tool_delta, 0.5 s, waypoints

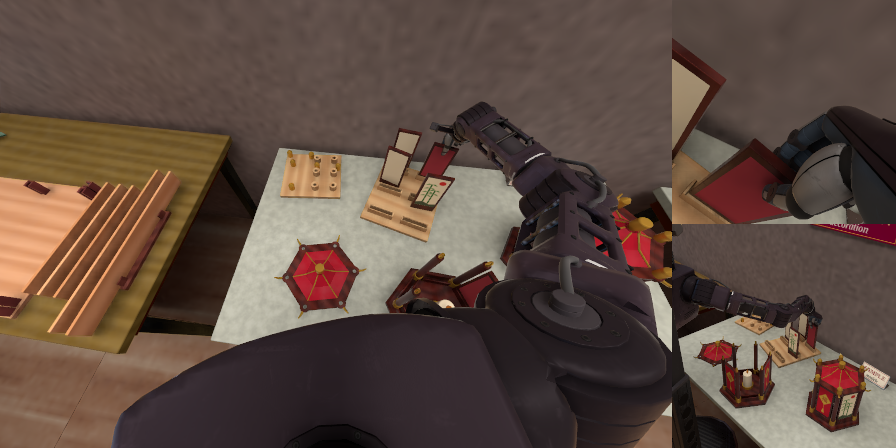R 345 521 544, 0 100 0, 40 0 92, 5, tips 13 29 104, 20 46 105, 5 47 105, -8 34 50, -18 33 45. Base. Camera 692, 0 88 47, 100 0 0

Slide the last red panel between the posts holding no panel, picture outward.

R500500451500500500495t501508498i498494499m500495498r499501498l500501498
